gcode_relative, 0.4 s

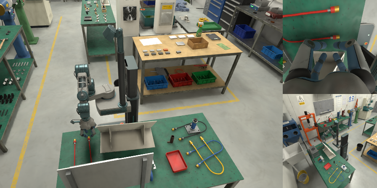R 233 442 111, 1 4 -100, -75 -66 -3, 36, tips 0 -27 158, 28 0 157, 0 28 157, -28 0 157. Base. Camera 79 1365 1271, -19 -73 -66, -98 22 4

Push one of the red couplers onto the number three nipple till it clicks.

G91 G1 X-1.3 Y5.4 Z-29.7 A0.0 B0.0 C5.4 S35.7
